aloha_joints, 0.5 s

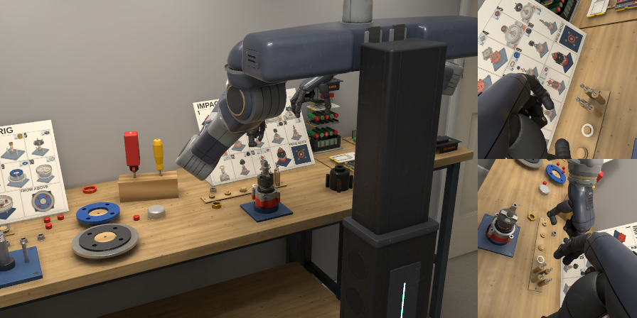R joints 55 79 -75 86 103 -78 -44, 500 -197 275, -1 -1 -100, 30 95 -1, 82, tips 15 -2 124, 24 95 126, 6 95 125, -10 40 66, -22 39 59. L joints 10 51 -52 77 41 -72 -1, 561 -30 173, -1 0 -100, -71 70 1, 26, tips 16 -19 106, 16 -76 108, 6 -44 74, -10 -41 66, -22 -39 59. Torso joints 669. Base. Camera -891 692 743, 85 -39 -36, -42 -91 -2
[0.178, 0.885, -0.905, 1.349, 0.713, -1.261, -0.009, 0.27, 0.016, -0.019, 0.106, 0.016, -0.076, 0.108, 0.006, -0.044, 0.074, -0.010, -0.041, 0.066, -0.022, -0.039, 0.059, 0.960, 1.381, -1.308, 1.505, 1.797, -1.354, -0.761, 0.85, 0.015, -0.002, 0.124, 0.024, 0.095, 0.126, 0.006, 0.095, 0.125, -0.010, 0.040, 0.066, -0.022, 0.039, 0.059, 0.669, 0.000, 0.000, 0.000]

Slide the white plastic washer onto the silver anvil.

[0.099, 0.861, -0.925, 1.113, 0.647, -1.038, 0.020, 0.23, 0.016, -0.020, 0.106, 0.016, -0.074, 0.108, 0.006, -0.043, 0.075, -0.010, -0.041, 0.066, -0.021, -0.039, 0.059, 0.960, 1.382, -1.307, 1.506, 1.799, -1.355, -0.759, 0.86, 0.015, -0.002, 0.124, 0.024, 0.095, 0.126, 0.006, 0.095, 0.125, -0.010, 0.040, 0.065, -0.022, 0.040, 0.059, 0.668, 0.000, 0.000, 0.000]
